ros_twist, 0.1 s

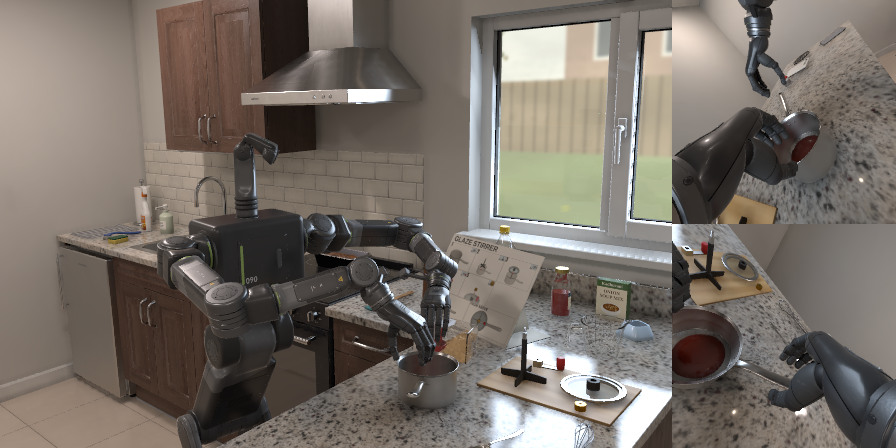R 544 96 167, 2 2 -100, 84 54 3, 49, tips 15 15 124, 21 79 126, 4 79 125, -12 80 122, -28 82 109. L 424 278 130, 20 -28 -94, -56 76 -34, 37, tips 15 -21 124, 21 -73 126, 4 -73 126, -13 -73 122, -28 -76 109. Base. Camera 1521 -858 744, -78 60 -19, 61 79 -3

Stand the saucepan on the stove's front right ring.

right_twist: {linear: {x: 0.013, y: 0.034, z: -0.107}, angular: {x: -0.07, y: 0.00, z: 0.06}}
right_gripper: {position: 0.050}
right_thumb: {thumb_x: 0.000, thumb_y: 0.000, thumb_z: 0.000}
right_index: {index_x: 0.000, index_y: 0.000, index_z: 0.000}
right_middle: {middle_x: 0.000, middle_y: 0.000, middle_z: 0.000}
right_ring: {ring_x: 0.000, ring_y: 0.000, ring_z: 0.000}
right_little: {little_x: 0.000, little_y: 0.000, little_z: 0.000}
left_twist: {linear: {x: 0.000, y: 0.004, z: -0.001}, angular: {x: 0.00, y: 0.00, z: 0.00}}
left_gripper: {position: 0.038}
left_thumb: {thumb_x: 0.000, thumb_y: 0.000, thumb_z: 0.000}
left_index: {index_x: 0.000, index_y: 0.000, index_z: 0.000}
left_middle: {middle_x: 0.000, middle_y: 0.000, middle_z: 0.000}
left_ring: {ring_x: 0.000, ring_y: 0.000, ring_z: 0.000}
left_little: {little_x: 0.000, little_y: 0.000, little_z: 0.000}
cmd_vel: {linear: {x: 0.000, y: 0.000}, angular: {z: 0.00}}
